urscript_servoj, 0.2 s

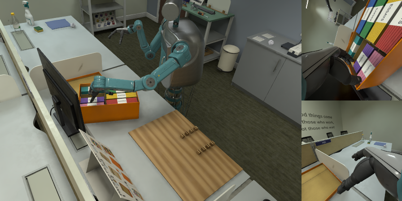R joints 27 7 -1 143 1 -102 61, 495 -222 1062, 56 45 -70, 71 -69 12, 96, tips 15 -12 123, 21 106 124, 4 106 125. L joints 69 36 -28 49 82 -83 -97, 645 352 952, 39 1 -92, -7 100 -2, 55, tips 15 -12 124, 21 -82 125, 4 -82 125. Torso joints 294. Base. Camera 469 1448 1862, -14 -75 -65, -99 12 7
servoj([0.4733, 0.1141, -0.0205, 2.5029, 0.0195, -1.7727, 1.0631]) # right
rq_move(0) # right
set_thumb([0.015, -0.012, 0.123]) # right
set_index([0.021, 0.106, 0.124]) # right
set_middle([0.004, 0.106, 0.125]) # right
servoj([1.2054, 0.6281, -0.4905, 0.8503, 1.4266, -1.4438, -1.7000]) # left
rq_move(109) # left
set_thumb([0.015, -0.012, 0.124]) # left
set_index([0.021, -0.082, 0.125]) # left
set_middle([0.004, -0.082, 0.125]) # left
set_torso([0.294])
set_base([0.000, 0.000, 0.0000])

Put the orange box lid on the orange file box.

servoj([0.4745, 0.1135, -0.0235, 2.5046, 0.0166, -1.7750, 1.0636]) # right
servoj([1.2043, 0.6289, -0.4895, 0.8504, 1.4277, -1.4438, -1.7013]) # left
rq_move(108) # left
set_index([0.021, -0.081, 0.125]) # left
set_base([-0.002, 0.000, 0.0184])
